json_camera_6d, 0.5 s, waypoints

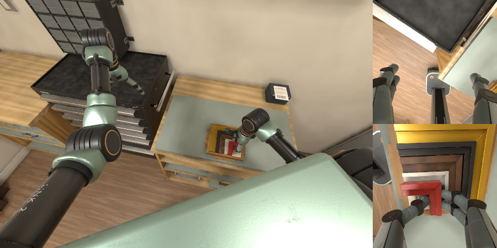R 249 100 740, 0 49 87, 20 -86 48, 17, tips 0 -17 144, 12 18 146, -12 17 146. L -268 -124 647, 0 55 84, 95 -26 17, 126, tips 0 75 145, 12 -74 147, -12 -74 147. Base. Camera 1556, 0 -55 -84
{"right": {"position": [0.249, 0.100, 0.740], "rotation": [-0.979, -0.178, 0.095, 0.202, -0.856, 0.476], "gripper": 0.017, "thumb": [0.000, -0.017, 0.144], "index": [0.012, 0.018, 0.146], "middle": [-0.012, 0.017, 0.146]}, "left": {"position": [-0.268, -0.124, 0.647], "rotation": [-0.306, -0.796, 0.522, 0.952, -0.256, 0.169], "gripper": 0.126, "thumb": [0.000, 0.075, 0.145], "index": [0.012, -0.074, 0.147], "middle": [-0.012, -0.074, 0.147]}, "base": [0.000, 0.000, 0.000]}

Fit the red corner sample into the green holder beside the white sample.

{"right": {"position": [0.249, 0.100, 0.740], "rotation": [-0.979, -0.178, 0.095, 0.202, -0.856, 0.476], "gripper": 0.025, "thumb": [0.000, -0.021, 0.144], "index": [0.012, 0.021, 0.146], "middle": [-0.012, 0.022, 0.146]}, "left": {"position": [-0.269, -0.124, 0.647], "rotation": [-0.307, -0.796, 0.522, 0.952, -0.256, 0.169], "gripper": 0.126, "thumb": [0.000, 0.075, 0.145], "index": [0.012, -0.074, 0.147], "middle": [-0.012, -0.074, 0.147]}, "base": [0.000, 0.000, 0.000]}
